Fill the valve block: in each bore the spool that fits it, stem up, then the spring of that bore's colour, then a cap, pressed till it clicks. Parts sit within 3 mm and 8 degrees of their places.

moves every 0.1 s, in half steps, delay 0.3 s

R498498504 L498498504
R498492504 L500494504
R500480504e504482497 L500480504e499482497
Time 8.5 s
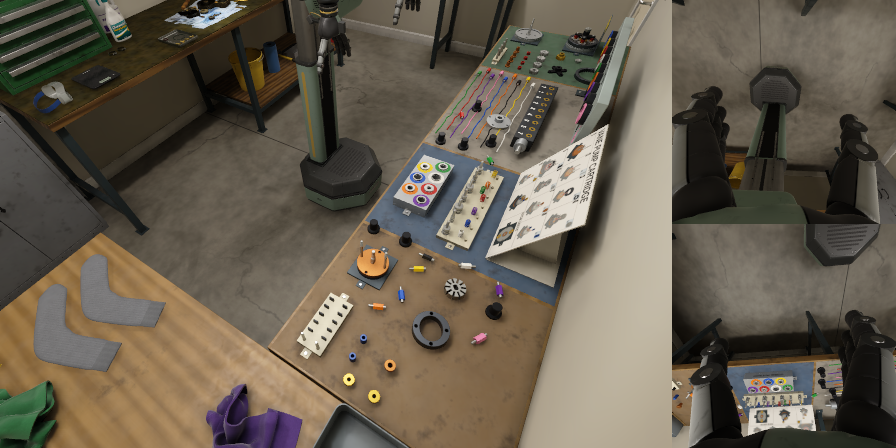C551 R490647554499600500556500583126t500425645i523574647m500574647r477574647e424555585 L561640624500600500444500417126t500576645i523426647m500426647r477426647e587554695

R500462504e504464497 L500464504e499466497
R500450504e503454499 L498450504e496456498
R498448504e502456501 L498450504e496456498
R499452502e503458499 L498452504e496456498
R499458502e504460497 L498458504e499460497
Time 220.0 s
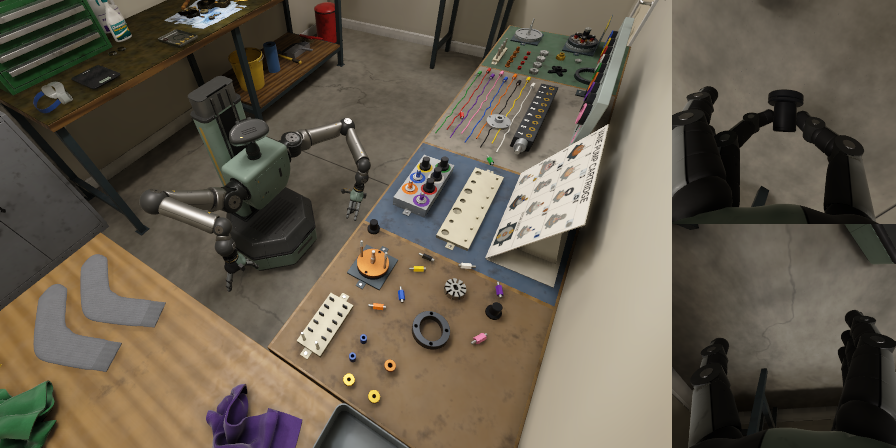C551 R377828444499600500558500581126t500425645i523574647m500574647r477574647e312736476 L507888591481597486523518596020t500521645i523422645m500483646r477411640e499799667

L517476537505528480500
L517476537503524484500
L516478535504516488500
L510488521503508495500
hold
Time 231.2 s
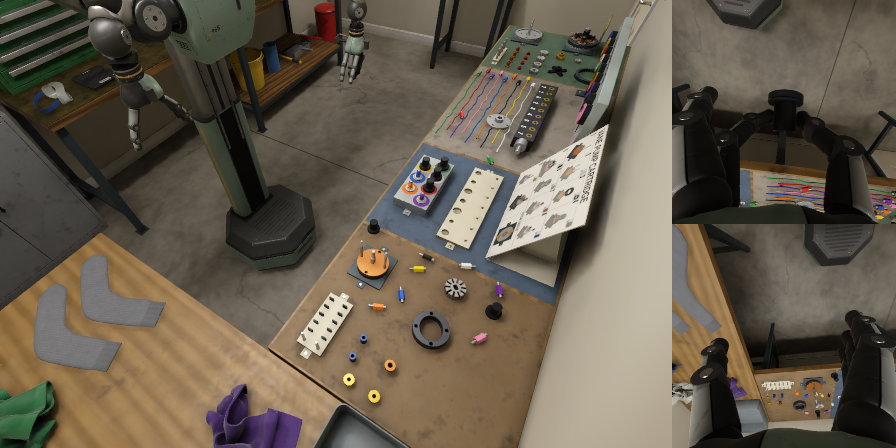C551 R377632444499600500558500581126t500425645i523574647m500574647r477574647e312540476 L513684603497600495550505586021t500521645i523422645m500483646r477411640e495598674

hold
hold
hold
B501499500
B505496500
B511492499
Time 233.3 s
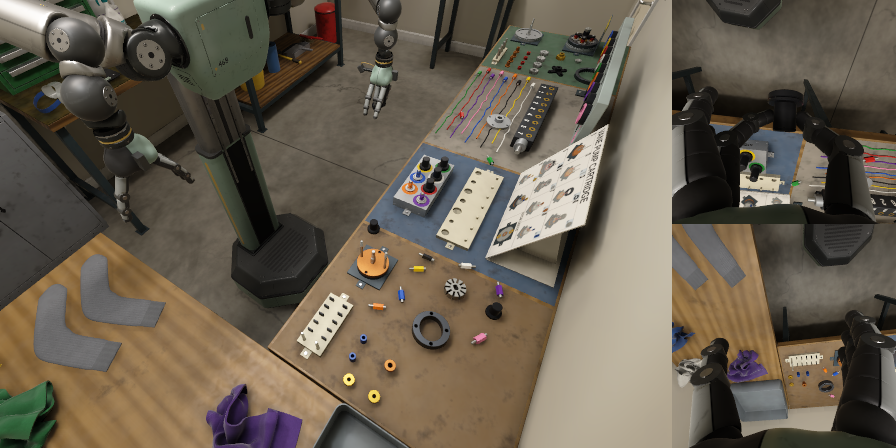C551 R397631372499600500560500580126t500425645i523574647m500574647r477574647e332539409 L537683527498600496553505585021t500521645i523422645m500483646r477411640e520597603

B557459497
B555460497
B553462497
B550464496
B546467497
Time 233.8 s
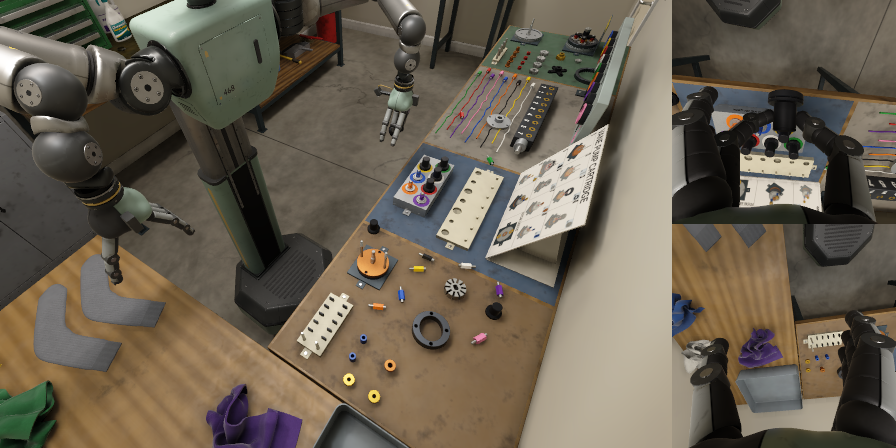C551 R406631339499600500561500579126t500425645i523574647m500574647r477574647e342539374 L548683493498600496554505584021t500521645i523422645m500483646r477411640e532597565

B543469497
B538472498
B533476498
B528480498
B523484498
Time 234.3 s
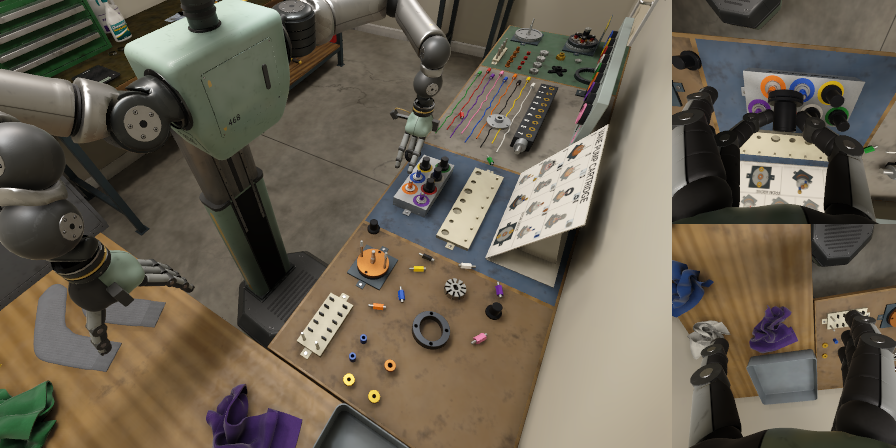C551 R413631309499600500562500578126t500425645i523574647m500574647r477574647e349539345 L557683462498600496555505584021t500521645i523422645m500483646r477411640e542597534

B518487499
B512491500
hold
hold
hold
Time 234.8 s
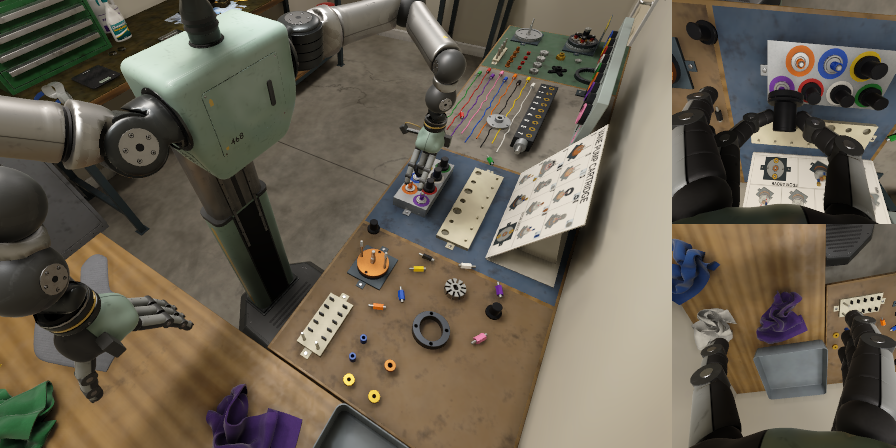C551 R416631296499600500563500578126t500425645i523574647m500574647r477574647e352539332 L561683447498600496555505583021t500521645i523422645m500483646r477411640e546597520

hold
hold
hold
hold
hold
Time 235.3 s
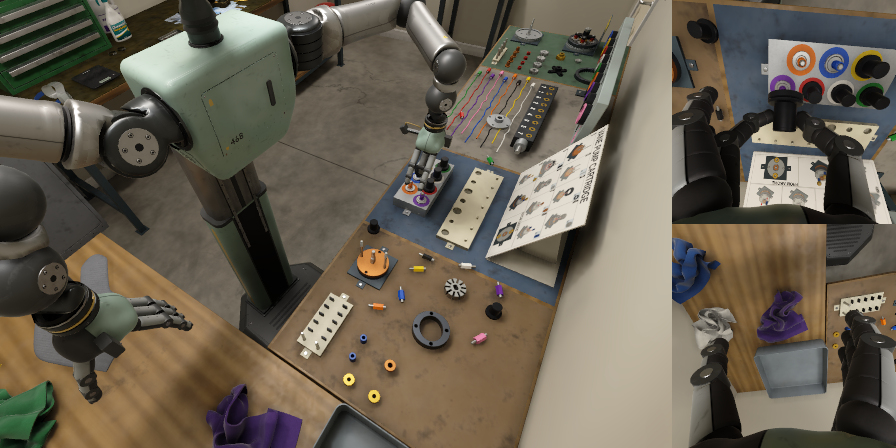C551 R416631297499600500563501578126t500425645i523574647m500574647r477574647e353539332 L560683448498600496555505583021t500521645i523422645m500483646r477411640e546597520

hold
hold
L500500500499500497500
L509510487495498491500
L518522473492496480500
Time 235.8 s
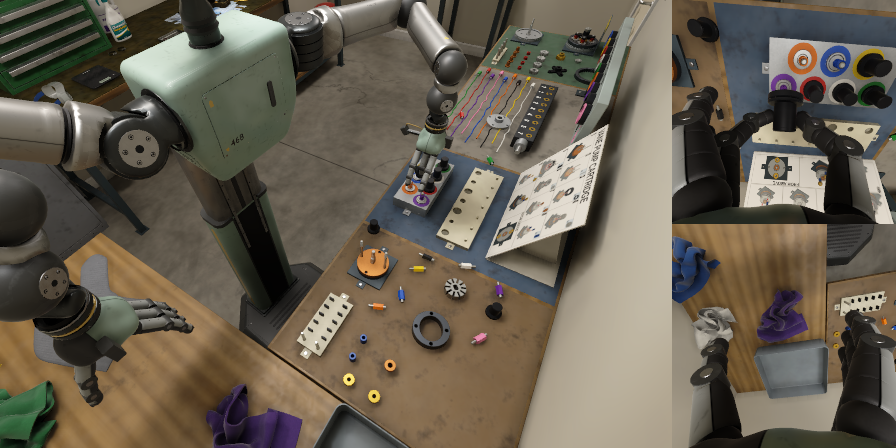C551 R416631296499600500563500578126t500425645i523574647m500574647r477574647e353539331 L560683448498600496555505583021t500521645i523422645m500483646r477411640e546597520

L523532462487494471500
L527536458485494468500
L528536456485494468500
L528538456483492467500
L529538454483492467500
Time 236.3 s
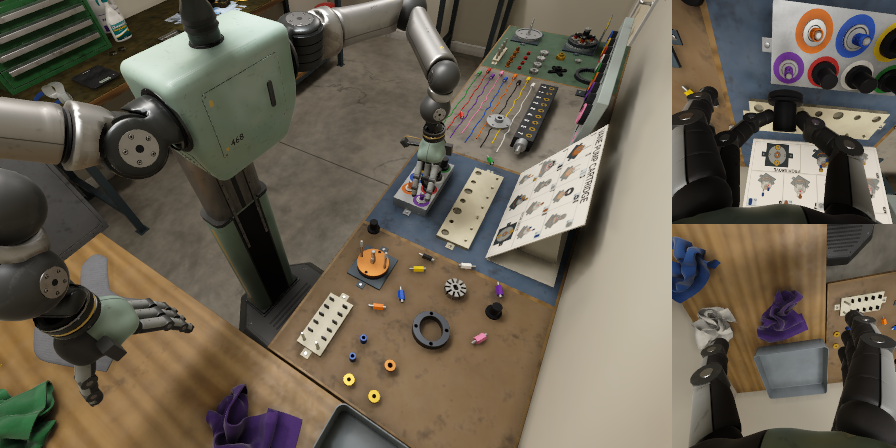C551 R416631296499600500563500578126t500425645i523574647m500574647r477574647e353539331 L566690439517598488552502585021t500521645i523422645m500483646r477411640e547600519

L531538455484494465500
L531538455484494465500
L530538457486494466500
L530538457485494468500e506536474
L527538458485494468500e509536469
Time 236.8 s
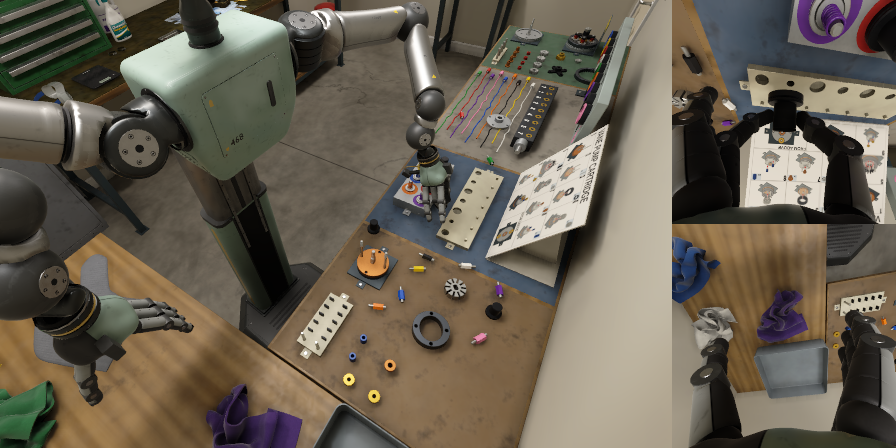C551 R416631296499600500563500578126t500425645i523574647m500574647r477574647e353539331 L575700426546586476546500589021t500521645i523422645m500483646r477411640e549607514

L525534463486494471500
L522528469488494474500
L515514483493498483500
hold
hold
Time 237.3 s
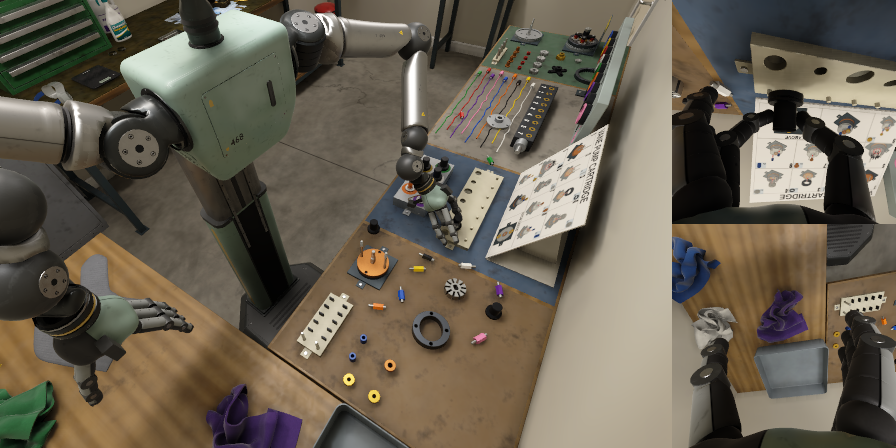C551 R416631296499600500563500578126t500425645i523574647m500574647r477574647e353539331 L583710415568567471540499591020t500521645i523422645m500483646r477411640e551617505

L499498502
L499500502
L500508500499500497500
L500516500
L499518502498500499500
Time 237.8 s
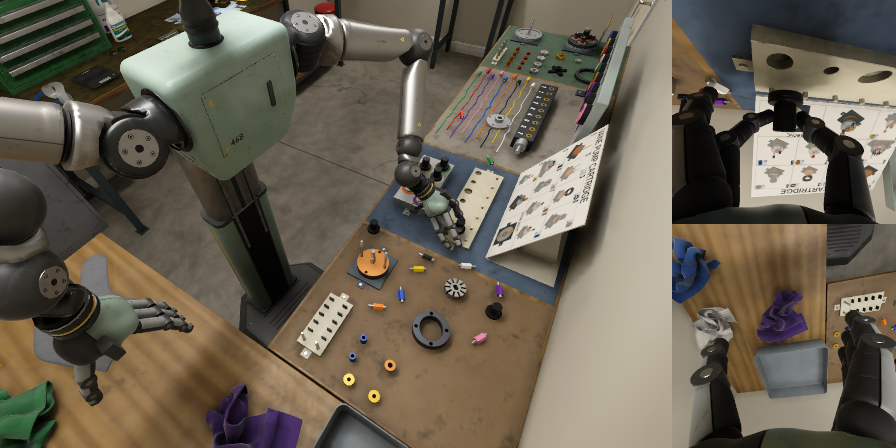C551 R416631296499600500563500578126t500425645i523574647m500574647r477574647e353539331 L584711415570564470541499591020t500521645i523422645m500483646r477411640e551618504

L499512502
L496510503
L497506501
L499504502
L499502502t500492497m500509497
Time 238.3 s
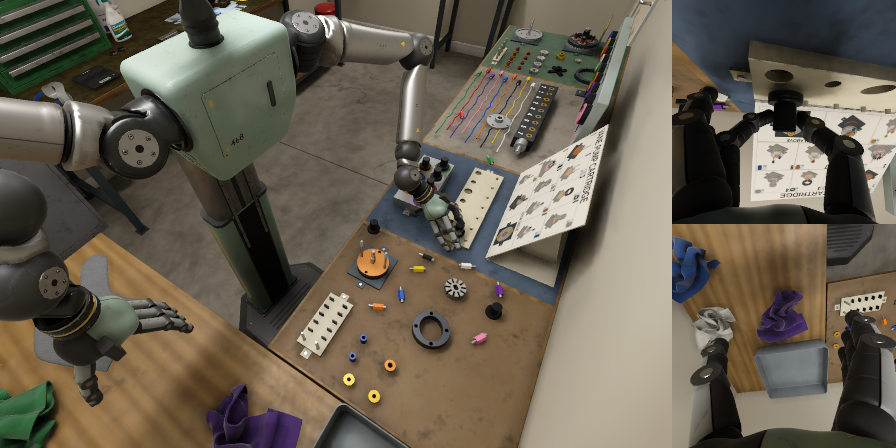C551 R416631296499600500563500578126t500425645i523574647m500574647r477574647e353539331 L584715415571564469541499591020t500521645i523422645m500483646r477411640e551620501

Lt500497499m500504499
Lt500501500m500499500
hold
Lt500501500
L499500502t500501500m500499500
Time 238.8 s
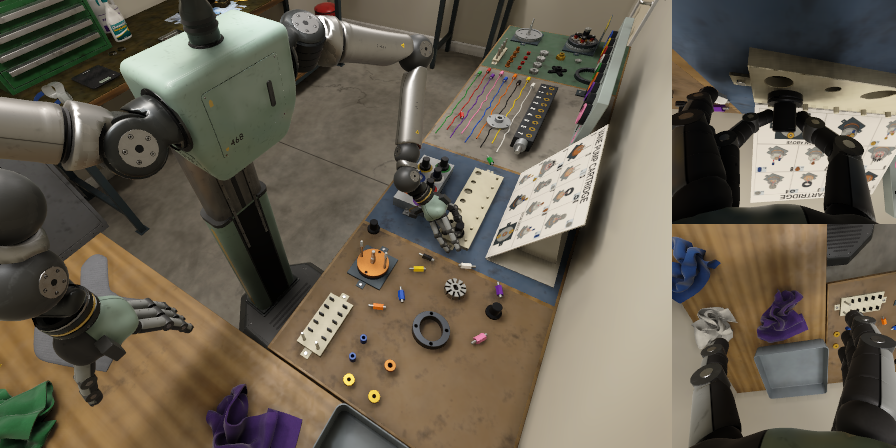C551 R416631296499600500563500578126t500425645i523574647m500574647r477574647e353539331 L584716414571564469541499591023t500522645i523422645m500481647r477411640e552621501

Lt500503500m500498500
Lt500508500i500493497m500492500r500496497
Lt500508500i500484491m500492500r500494495
Lt500505500i500483491r500495496
Li500485490r500490492
Li500489492r500489492
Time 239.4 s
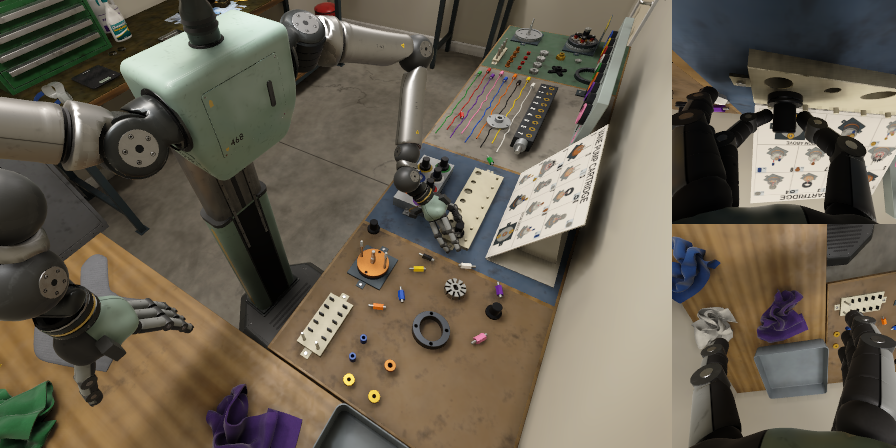C551 R416631296499600500563500578126t500425645i523574647m500574647r477574647e353539331 L584716415571564469541499591032t500526645i523419644m500477647r477410639e552621501

Li500493494
Li500495496r500496497
Lr500496497
Li500497497
Li500498498
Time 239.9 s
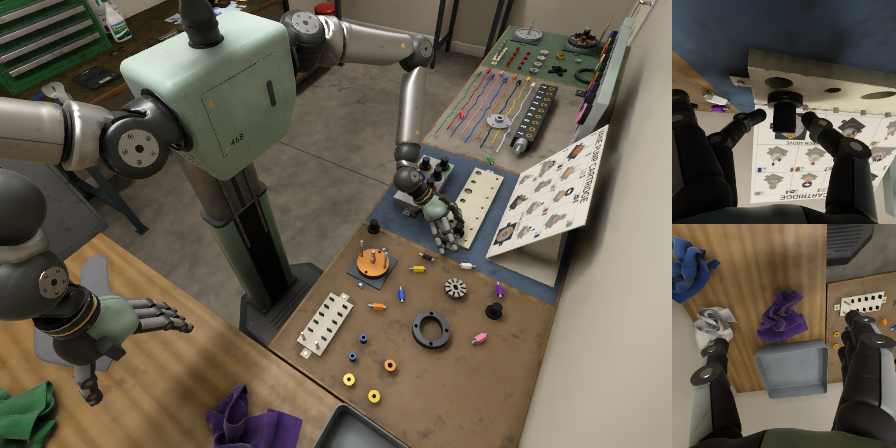C551 R416631296499600500563500578126t500425645i523574647m500574647r477574647e353539331 L584716414571564469541499591040t500529645i523399631m500472647r477401632e552621501

Lt500499500m500501500r500499499
L498492499504502506500i500497498r500498498
L500484500508506515500
L502480501514510522500i500498498
L501484503515512528500
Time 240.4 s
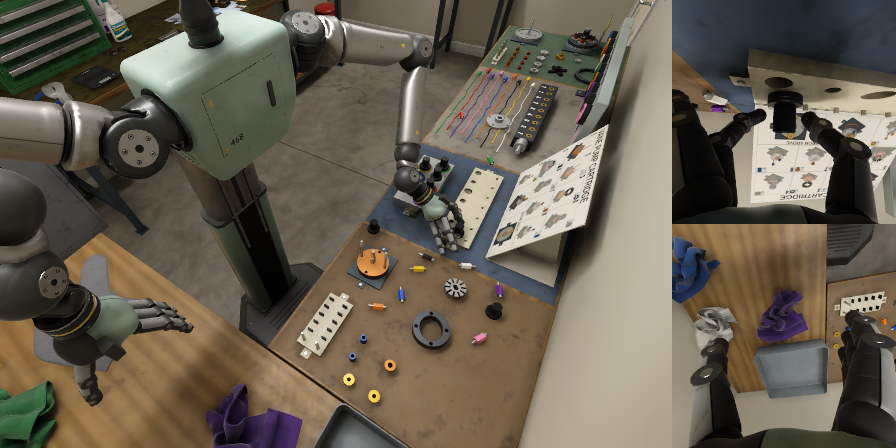C551 R416631296499600500563500578126t500425645i523574647m500574647r477574647e353539331 L584715414569565469541499591039t500529645i523399631m500472647r477399631e551620502

L504484502518512531500
L504486502520514532500
L504486502519514534500e518476469
L502488501517512533500e519478462
L502488501518512531500
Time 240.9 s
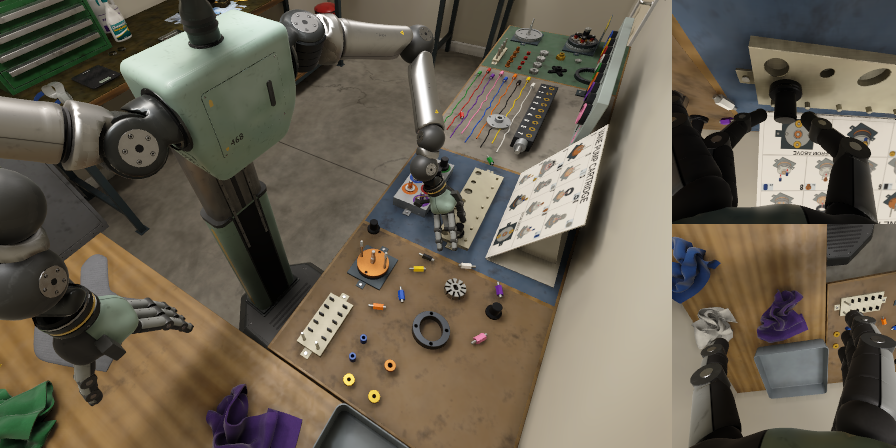C551 R416631296499600500563500578126t500425645i523574647m500574647r477574647e353539331 L585711414548584474552498585038t500529645i523397629m500473647r477399631e553615503

L502488501518514531500
L504488502520514532500
L502488501520512532500
L503488499518512531500
L503488499517512529500
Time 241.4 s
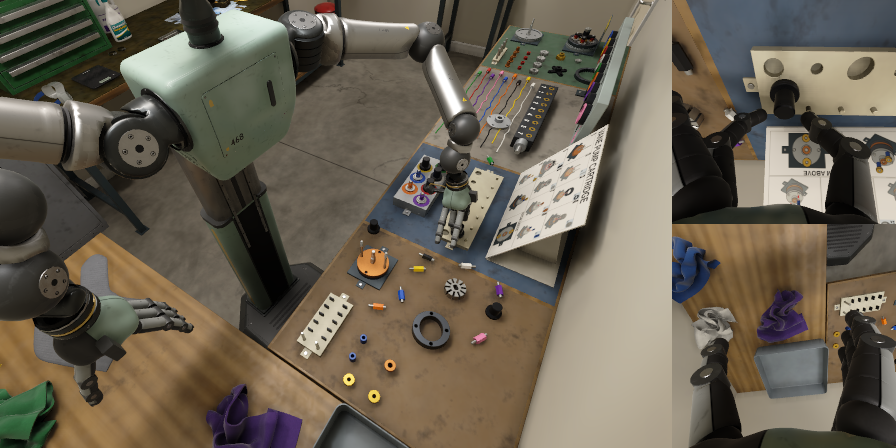C551 R416631296499600500563500578126t500425645i523574647m500574647r477574647e353539331 L585709415518597485562501578038t500529645i523397629m500473647r477399631e557610492

L501492498511508519500
L500496500
L498498504
hold
hold
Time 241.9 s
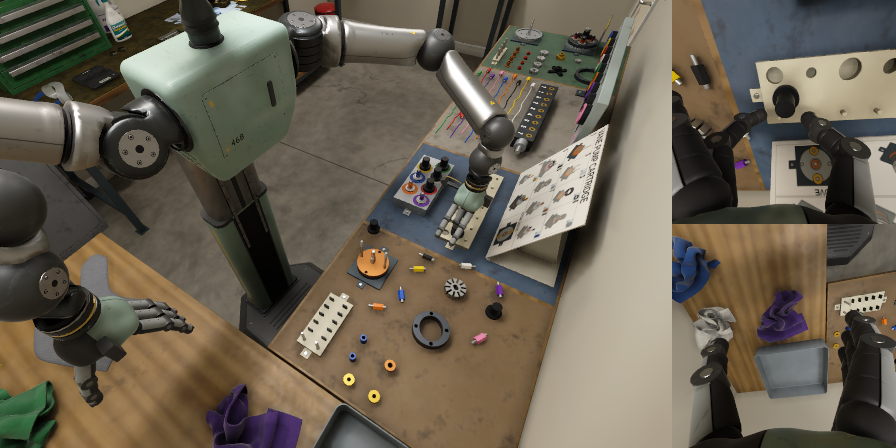C551 R416631296499600500563500578126t500425645i523574647m500574647r477574647e353539332 L585707414497600496568505573038t500529645i523397629m500473647r477399631e559609480

hold
L500500500500510500500t500499500m500502500r500498498
L500500500500520500500t500496499i500503502m500507498r500500499
L499498502500524500500t500499500i500501500m500502500r500498498
L499498502500522500500m500499500r500496497
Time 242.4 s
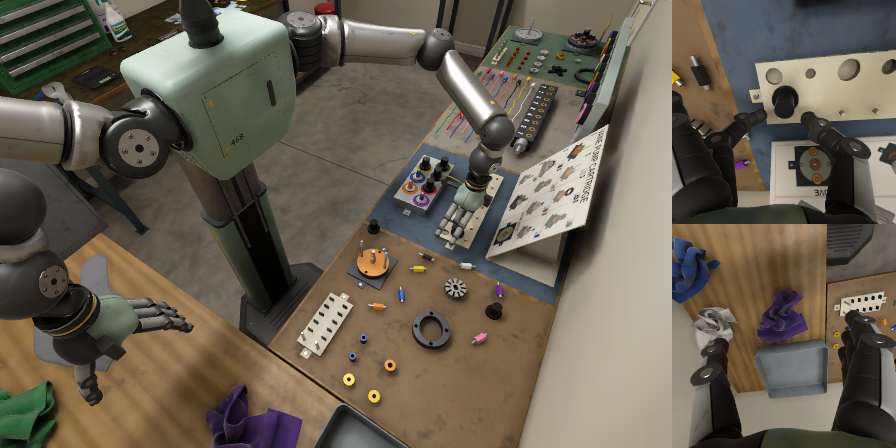C551 R416631296499600500563500578126t500425645i523574647m500574647r477574647e353539332 L585707414497600496572505570037t500528645i523397629m500474647r477399631e560609480

L499498502500514500500i500498499m500497501r500496496
Li500500501
Li500499500r500499499
hold
L497500501
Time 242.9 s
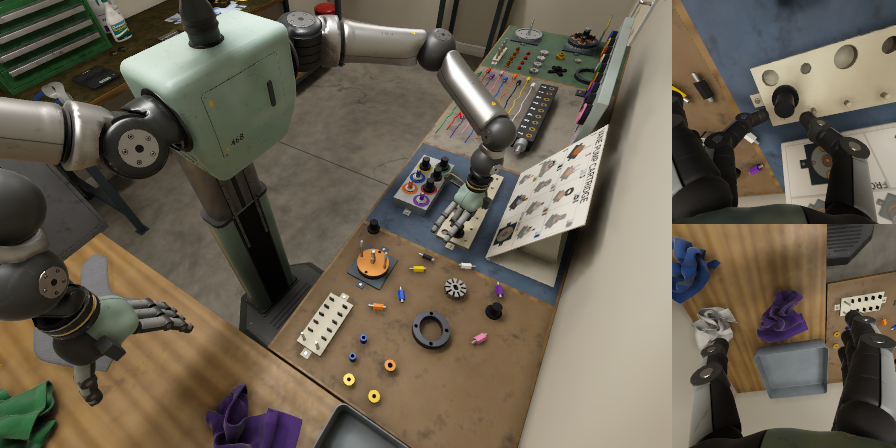C551 R416631296499600500563500578126t500425645i523574647m500574647r477574647e353539332 L585707414496600497580505560035t500527645i523397629m500474647r477398629e560608479

L496512503
L496526503t500499500m500502500
L497532501i500501500m500503499
L499532502t500495499i500503502m500508498r500504504
L499520502500500500500t500498500i500500499m500503500r500501500
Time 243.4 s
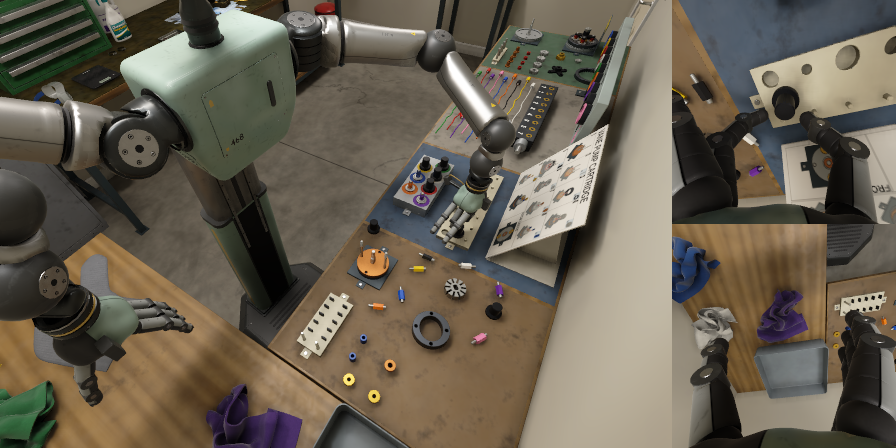C551 R416631296499600500563500578126t500425645i523574647m500574647r477574647e353539332 L585710414496600497580505560035t500527645i523397629m500474647r477397629e560610478

L499510502t500496501i500499499m500504501r500500499
L499502502t500496501m500503501r500498498
Lm500504500
Lt500495500m500505500
Lt500498499m500502499
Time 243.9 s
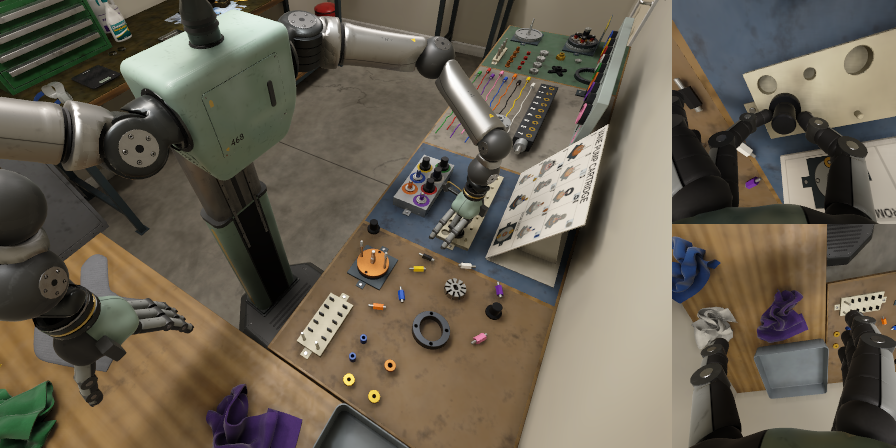C551 R416631296499600500563500578126t500425645i523574647m500574647r477574647e353539332 L585715414496600497580505560026t500524645i523398629m500480647r477399629e559612477

Lt500495498i500502502m500507497r500503503
Lt500493497i500504504m500512495r500506505
L499492502i500506505r500506505
L499476502t500493498i500506505r500506505
L497460505500502500500i500506505r500506505e505478503
L491442518500508500500i500506505r500506505e504464524
L483432534500512500500i500507505r500507505
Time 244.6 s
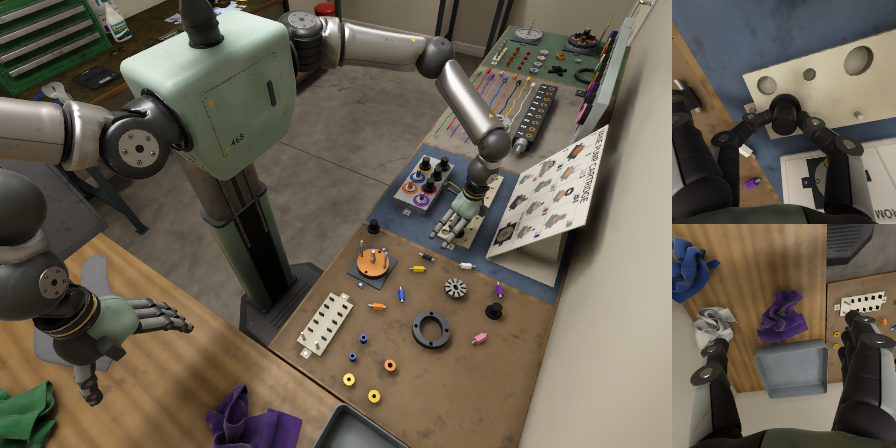C551 R416631296499600500563500578126t500425645i523574647m500574647r477574647e353539332 L585713414496600497580505560021t500521645i523403634m500482646r477403634e559611477

L474436563500512500500
L466450583500514500500
L461468597501514503500i500505503r500504502
L460480599501514503500i500505503m500511497r500504502
L459490596500514500500i500505503r500504502
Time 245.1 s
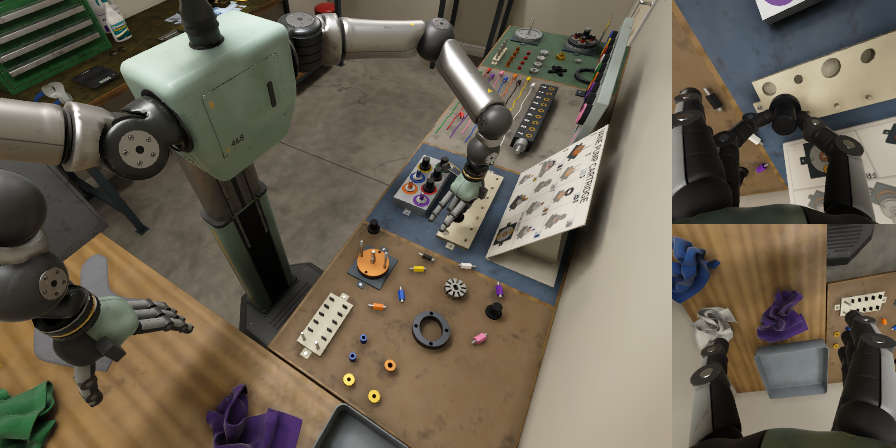C551 R416631296499600500563500578126t500425645i523574647m500574647r477574647e353539332 L580698427496600497586504551021t500521645i523411640m500482646r477411640e558602493

L458492598500516500500i500504502r500505503
L458492600500516500500
L458492600500514500500
L461496592502512501500i500503501
L465498581502512501500
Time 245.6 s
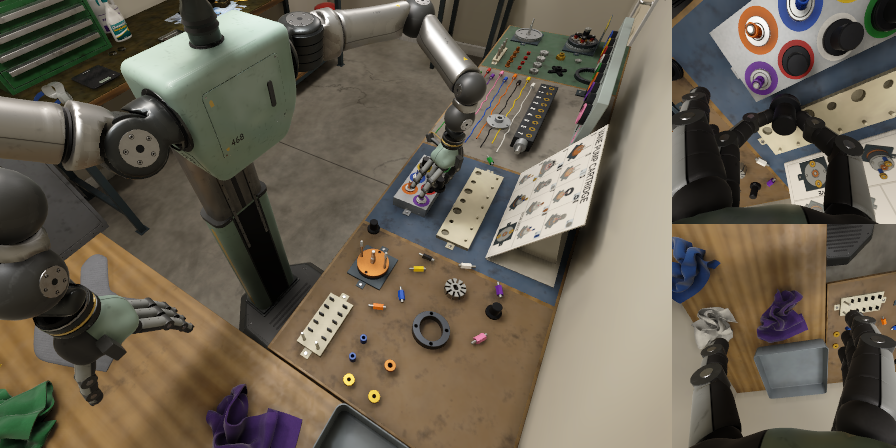C551 R416631296499600500563500578126t500425645i523574647m500574647r477574647e353539332 L570695453496600498592504539021t500521645i523417643m500482646r477417643e547599519

L473508558500510500500
L484514537499506502500i500503501
L491510518
hold
hold
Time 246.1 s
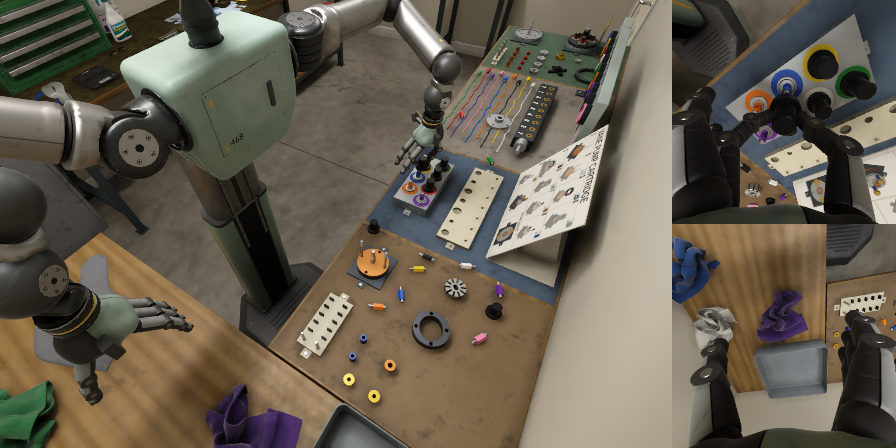C551 R416631296499600500563500578126t500425645i523574647m500574647r477574647e353539331 L562696471496600499595504530021t500521645i523420644m500482646r477419644e535597534

L498498499501502498500
hold
L497498501500500500500
hold
L500500500
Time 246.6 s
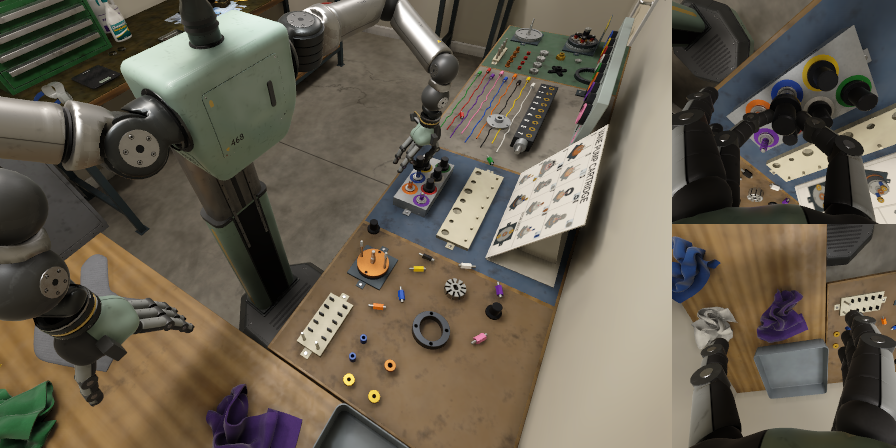C551 R416631296499600500563500578126t500425645i523574647m500574647r477574647e353539331 L562697473496600499596504529021t500521645i523422645m500482646r477419644e534597534

L501512498
L501522498499500502500
L500528500
L499530502
L497528501
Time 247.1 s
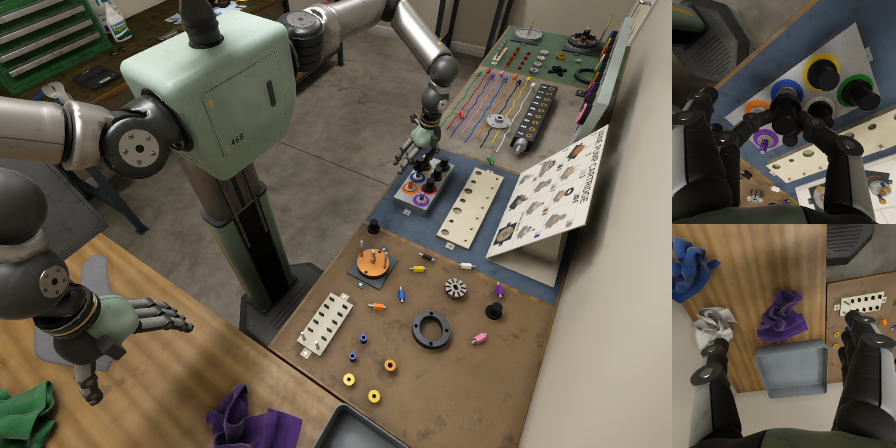C551 R416631296499600500563500578126t500425645i523574647m500574647r477574647e353539331 L562699472495600499596505529021t500521645i523422645m500482646r477419644e535598533

L497526501
L497518501
L497512501
L497508501
L499508502
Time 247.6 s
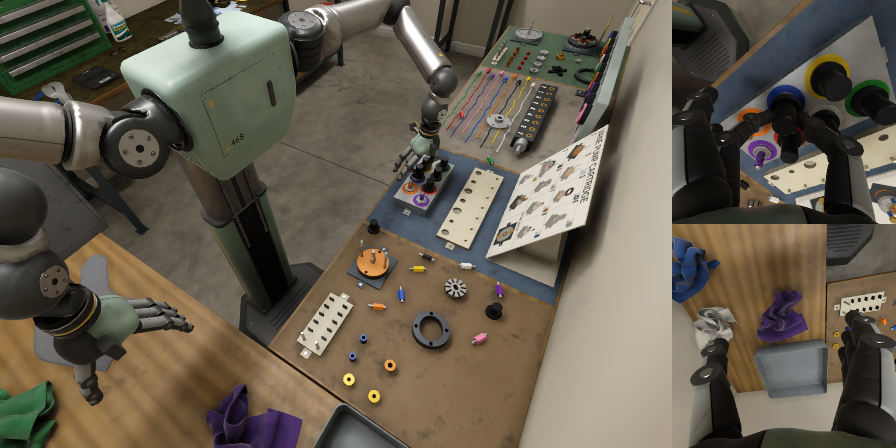C551 R416631296499600500563500578126t500425645i523574647m500574647r477574647e353539331 L562707472494600499596506529021t500521645i523422645m500482646r477419644e537600531

L499510502
L497510501
L497516501
L497522501
L497524501
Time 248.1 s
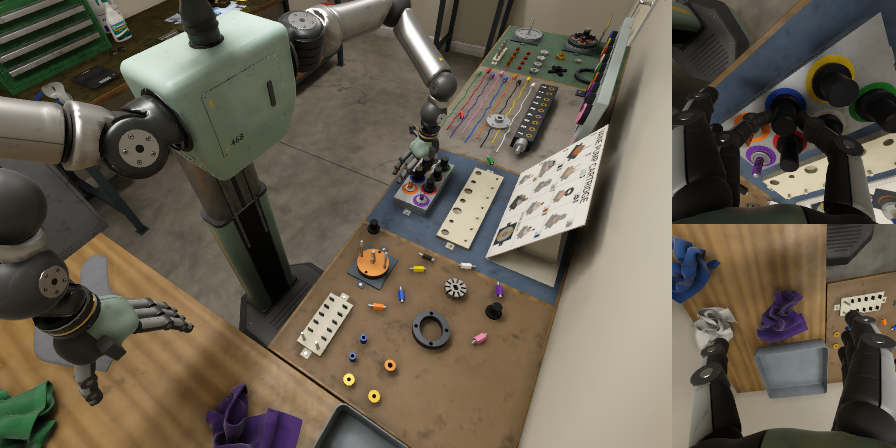C551 R416631296499600500563500578126t500425645i523574647m500574647r477574647e353539331 L562709472495600498596505529021t500521645i523422645m500483646r477419644e538600530

L496530503
L496532503
hold
L498522504
L498510504
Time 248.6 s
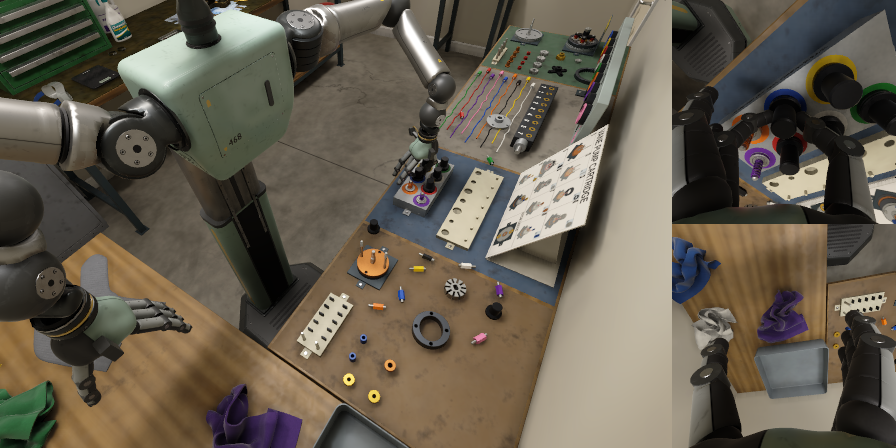C551 R415631296500600500563500578126t500425645i523574647m500574647r477574647e353539331 L562710472496600498596504529021t500520644i523422645m500482645r477419644e538601530

L496502503
L496498503
L497492501
L497488501
hold
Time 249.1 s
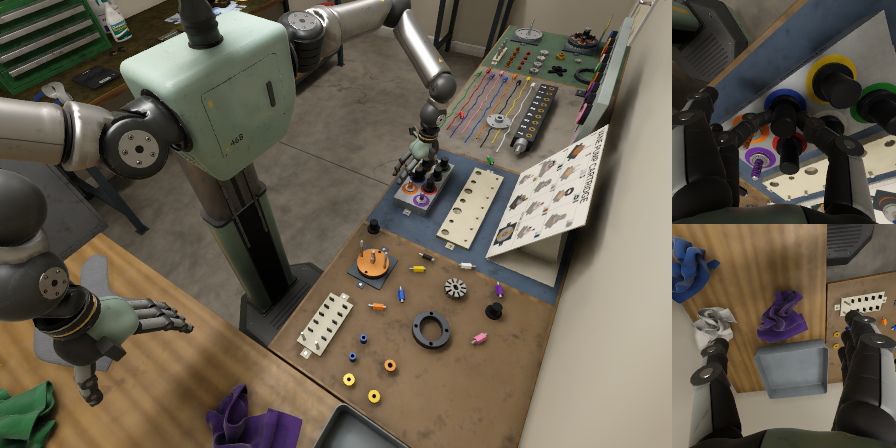C551 R416631296499600500563500578126t500425645i523574647m500574647r477574647e353539331 L562710472495600499596505529021t500520644i523422645m500482646r477419644e538601530

hold
hold
L497474501t500496499m500506498
L499454497498498499500t500501500m500501500
L503446481496496498500m500499500
L508450461496496498500t500501500
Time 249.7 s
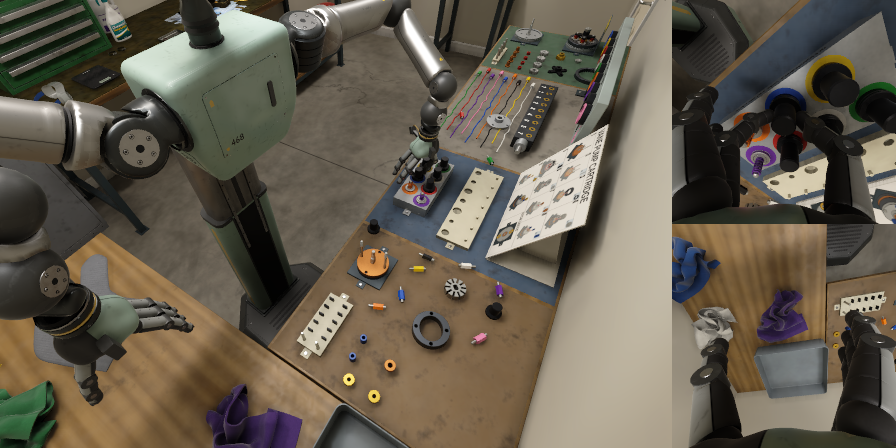C551 R416631296499600500563501578126t500425645i523574647m500574647r477574647e353539332 L562708472494600499596506529021t500521645i523422645m500482647r477419644e537600531

L517468435495494497500t500504500i500491495m500495500r500492495
L524488411493492496500t500507500i500483491m500492500r500488493e545506449
L525504399493492496500t500506500i500483491r500487492e553508433
L528508398494492495500t500504500i500487491r500489492e551510427
L524512401494492495500i500491493e545514426
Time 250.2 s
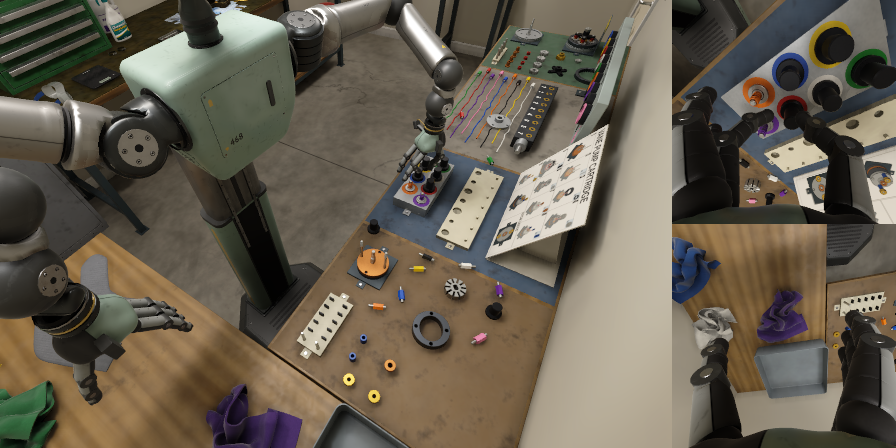C551 R416631296499600500563500578126t500425645i523574647m500574647r477574647e353539331 L566698459497600494594505534028t500524645i523415642m500478647r477413641e541599526

L524510402493492496500i500496496r500496497e541512426
L523512400491492496500i500493493r500495496
L525512399492492494500i500496496
L525512399491492496500i500495495
L527512400491492496500r500496496
